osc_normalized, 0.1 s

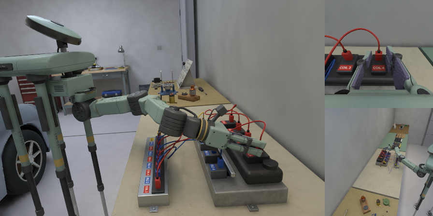R 1013 -309 149, 90 26 -35, 28 -96 1, 37. Base. Camera 935 -916 447, -29 91 -29, 96 28 -8

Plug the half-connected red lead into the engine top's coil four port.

[-0.068, -0.019, 0.042, 0.000, 0.000, 0.000, 0.38, 0.000, 0.000, 0.000]
